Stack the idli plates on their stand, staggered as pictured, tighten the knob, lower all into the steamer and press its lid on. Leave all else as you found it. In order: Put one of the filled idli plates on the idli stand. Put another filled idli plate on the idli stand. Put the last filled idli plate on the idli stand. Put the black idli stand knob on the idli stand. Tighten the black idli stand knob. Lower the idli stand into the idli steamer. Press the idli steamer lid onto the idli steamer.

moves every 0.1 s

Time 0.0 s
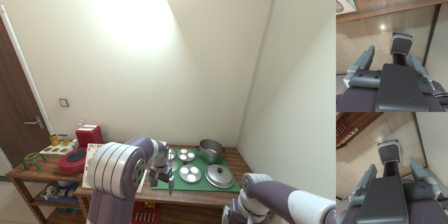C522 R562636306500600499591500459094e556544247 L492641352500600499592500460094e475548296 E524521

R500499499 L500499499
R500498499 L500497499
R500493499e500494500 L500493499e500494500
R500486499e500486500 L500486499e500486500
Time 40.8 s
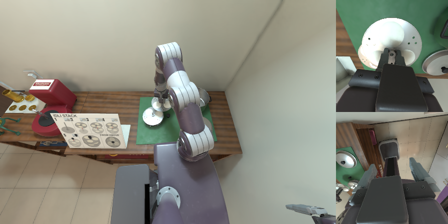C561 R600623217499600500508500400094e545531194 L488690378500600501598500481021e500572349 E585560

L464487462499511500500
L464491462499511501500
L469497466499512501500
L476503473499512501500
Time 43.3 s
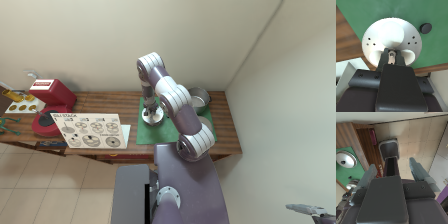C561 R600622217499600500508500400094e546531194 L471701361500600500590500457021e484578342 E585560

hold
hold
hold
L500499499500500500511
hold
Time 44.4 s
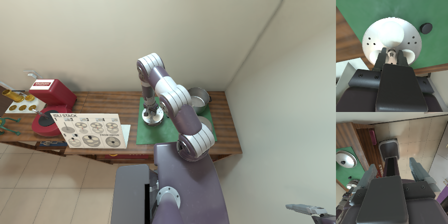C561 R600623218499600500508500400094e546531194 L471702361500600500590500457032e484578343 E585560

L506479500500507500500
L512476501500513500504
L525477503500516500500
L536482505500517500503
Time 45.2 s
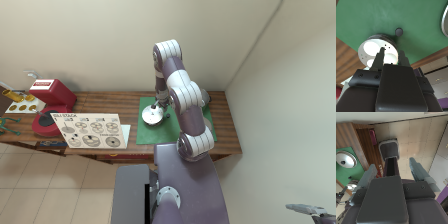C561 R600623218499600500508500400094e545531194 L491691364500600500568500426040e500568346 E585560

L523527503500518499500
Re500501500 L517534502500518499500e506531522
L511538501500516500500
L507538500501513500500
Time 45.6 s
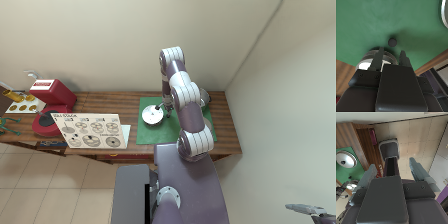C561 R600623218499600500508500400094e545532194 L500704366500600499546499411045e504580354 E585560

L504528500501508500500
L501515499501504500503
L500506499501502500500
L500502499
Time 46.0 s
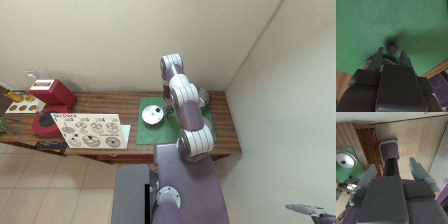C561 R600623217499600500508500400094e545532193 L501714366500600500535500406048e504588356 E585560

hold
L500500499
hold
hold
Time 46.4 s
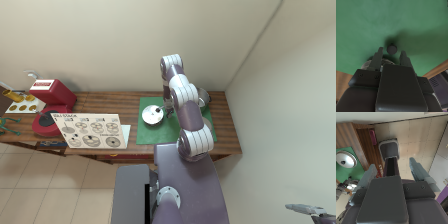C561 R600623217499600500508500400094e545532194 L501715366500600500535500406048e504588356 E585560

L500502499500503500500
L500505499500505500500
L500511499500505500500
L500516499500504500500
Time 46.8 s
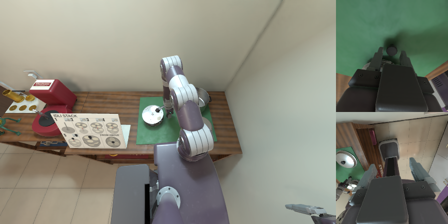C561 R600623217499600500508500400094e545532194 L501717366500600500530500405048e503591357 E585560

L500516498
Re499500500 L500511499e500513498
Re501501500 L500505499e501507497
L500501499e500503498
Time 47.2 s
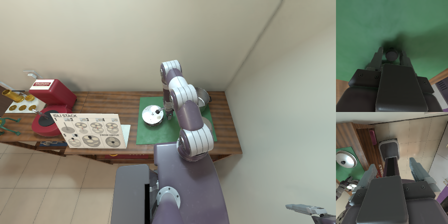C561 R600623217499600500508500400094e545532193 L501722365500600500528500404048e503596357 E585560

Le500501500
L501499499500500500460
L501499499500500500460
L500499499500500500462
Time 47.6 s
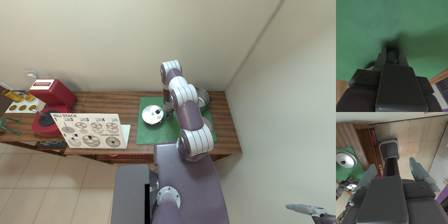C561 R600623217499600500508500400094e545532194 L501722366500600500528500404032e503596357 E585560

L500499499
hold
hold
L500493499500499500500
L500487499500497500500
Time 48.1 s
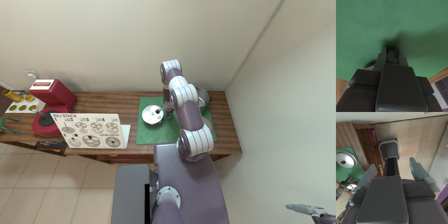C561 R600623217499600500508500400094e545532193 L501721366500600500529500404032e503595356 E585560

L500484499500491500500
L500482499500485500500
L500481500500482500500
L501480499500481500500
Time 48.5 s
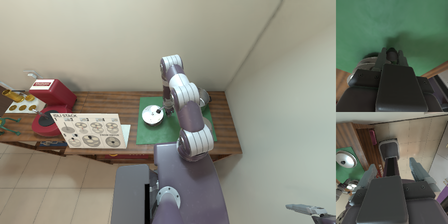C561 R600623217499600500508500400094e545532194 L501713366500600500550500413032e504588355 E585560

L501480499500480500500
L500480499500480500500
L500479499500480500500
L500478500500481500500
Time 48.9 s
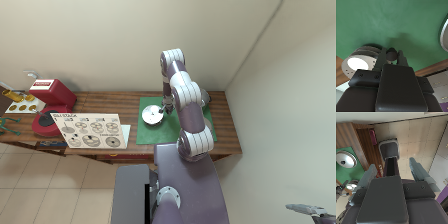C561 R600623217499600500508500400094e545532194 L501706366500600500571500429032e504580353 E585560

L499478500500481500500
L499478499499480500500
L498478499500480500500
L497479498500481500500
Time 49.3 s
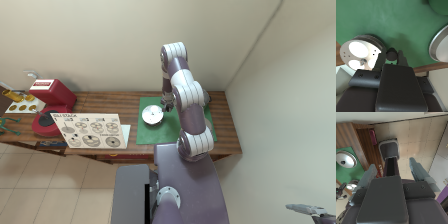C561 R600623217499600500508500400094e545532194 L500696366500600501590501456032e505572349 E585560

L496481498500481499500
L496482498500480499500
L495483499500480500500
L495484499499481500500
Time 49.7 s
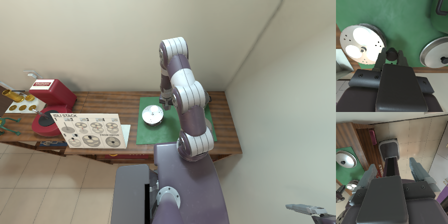C561 R600623218499600500508500400094e545532194 L498688365500600500599500484032e505565345 E585560

L494485498499481500500
L493486498500480500500
L492488497500480500500
L491488497500481500500
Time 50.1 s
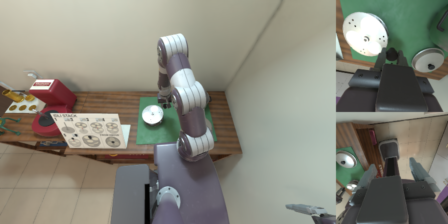C561 R600623218499600500508500400094e545532194 L495683365500600500599500513032e504561342 E585560

L490489498500481500500
L490491498500481500500
L489492497500480500500
L488493497500480500500
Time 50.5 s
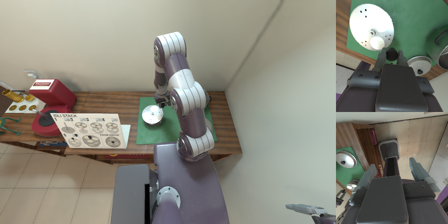C561 R600623218499600500508500400094e545532194 L491680364500600500593500538032e501558339 E585560

L488494497500481500500
L487495497500481500500
L485496497500480500500
L483497496500480501500
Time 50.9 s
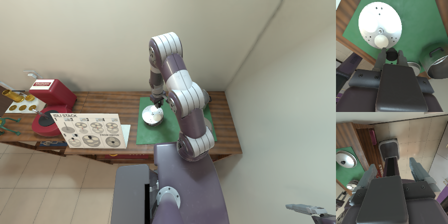C561 R600623218499600500508500400094e545532194 L484678363500600500575500566032e498557337 E585560

L483499496500481501500
L484500497500481500500
L486502497500480500500
L487503496500480500500
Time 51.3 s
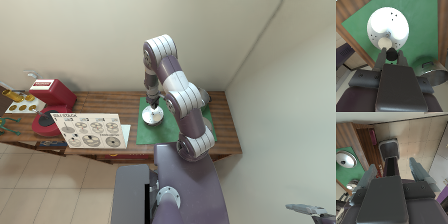C561 R600623218499600500508500400094e545532194 L478679362500600499553500585032e494559336 E585560

L489505497500481501500
L490506497500481501500
L492508497501481500500
L493509498501480500500
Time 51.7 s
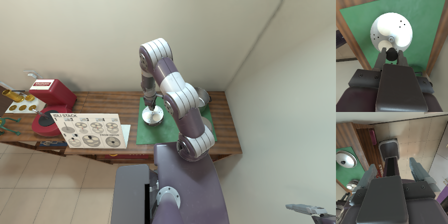C561 R600623218499600500508500400094e545532194 L473682361500600500527500596032e490561336 E585560

L494510498500480500500
L496512498500481500500
L497513499501482501500
L498513499500483501500
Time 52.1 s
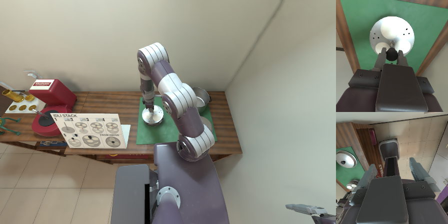C561 R600623218499600500508500400094e545532194 L471688361500600500499500600032e488566337 E585560

L499510499500487500500
L500507499501491500500
L501503499
L501501499500499500500
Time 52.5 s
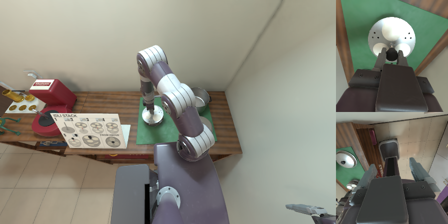C561 R600623217499600500508500400094e545532194 L471691361500600500487500599032e486569339 E585560

L501500499
hold
hold
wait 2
L501504498
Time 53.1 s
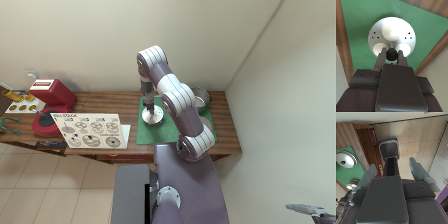C561 R600623218499600500508500400094e545532194 L471691361500600500488500599032e486569339 E585560

L501508498
L500509499
L500508500
hold
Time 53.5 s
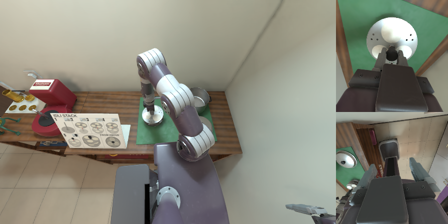C561 R600623218499600500508500400094e545532194 L471695361500600500488500599032e485572340 E585560

hold
hold
hold
L501501499
L501503499
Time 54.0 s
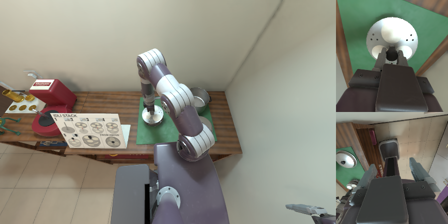C561 R600623218499600500508500400094e545532194 L471696361500600500488500599032e485573340 E585560

L501504499
L500503499500504500500
L500501499500523500500
L501501499501544500500
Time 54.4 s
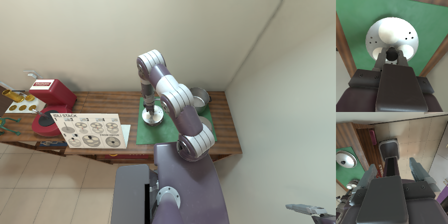C561 R600623218499600500508500400094e545532194 L471697361500600500501500600032e485574341 E585560

L501501499500554500500
L501501499500557500500
Re500501500 L501501499500557500500e498500503
L501501499500557501500
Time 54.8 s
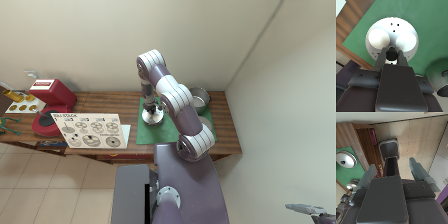C561 R600623218499600500508500400094e545532194 L471697361500600500580500560032e485574341 E585560

L500501498500557501500
L500501498500557500500
L500501498500557500500
L501501498500555501500
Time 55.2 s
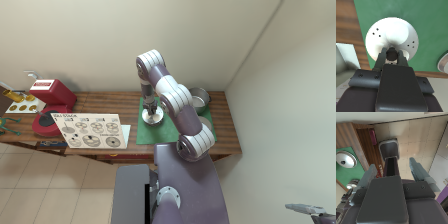C561 R600623218499600500508500400094e545532194 L471697361500600501598500482032e484574341 E585560

L501501498500542501500
L500501498499528501500
L500501498499521501500
L500501498500519501500
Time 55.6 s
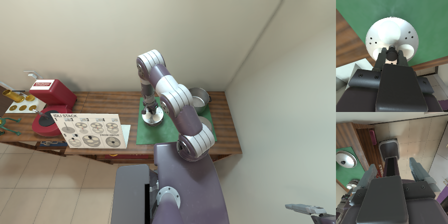C561 R600623218499600500508500400094e545532194 L471697361500600500582500443032e484574341 E585560

L500501499500519500500
L500501499500522500500
L500501499500534501500
L500501499500548501500
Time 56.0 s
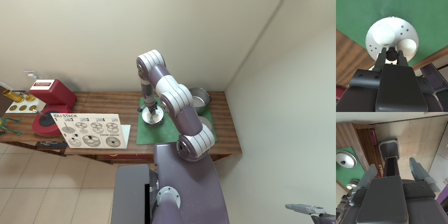C561 R600623218499600500508500400094e545532194 L471697361500600500552500414032e484575341 E585560

L500501499500555500500
L500501499500557500500
L500501499500557501500
L500501499500555501500
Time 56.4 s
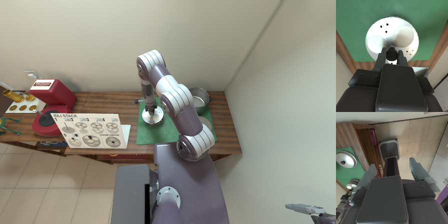C561 R600623218499600500508500400094e545532194 L471697361500600500482500402032e484575341 E585560

L500501499500546500500
L500501499500534500500
L500501499500519500500
hold
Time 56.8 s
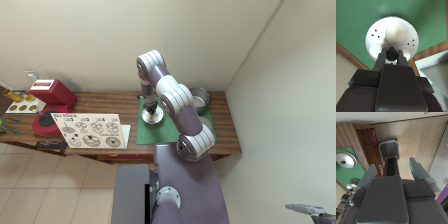C561 R600623218499600500508500400094e545532194 L471697361500600500436500423032e484575341 E585560

hold
hold
L500499499
hold
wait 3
